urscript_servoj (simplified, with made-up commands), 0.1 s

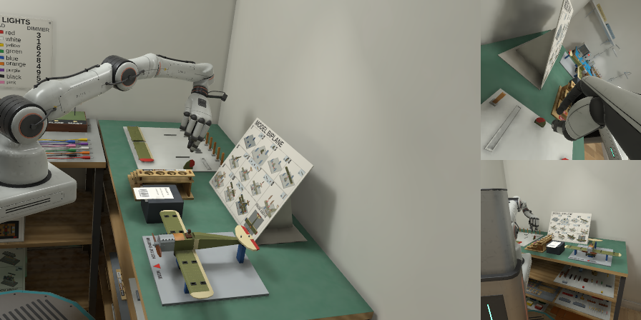R joints -1 66 35 -93 152 52, 686 -89 104, -27 6 -96, -54 -83 10, 5, tips 21 47 177, 22 85 178, 9 62 105, -14 57 94, -30 55 85. Torso joints 485. Base. Camera -599 -1291 793, 74 56 -38, 64 -75 16
servoj([-0.0237, 1.1477, 0.6053, -1.6171, 2.6591, 0.9139])
rq_move(246)
set_thumb([0.021, 0.047, 0.177])
set_index([0.022, 0.085, 0.178])
set_middle([0.009, 0.062, 0.105])
set_ring([-0.014, 0.057, 0.094])
set_little([-0.030, 0.055, 0.085])
set_torso([0.485])
set_base([0.000, 0.000, 0.0000])

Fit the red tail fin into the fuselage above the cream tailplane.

servoj([-0.0213, 1.1539, 0.6467, -1.5021, 2.5387, 1.0384])
set_thumb([0.021, 0.047, 0.176])
set_base([0.000, 0.000, 0.0004])
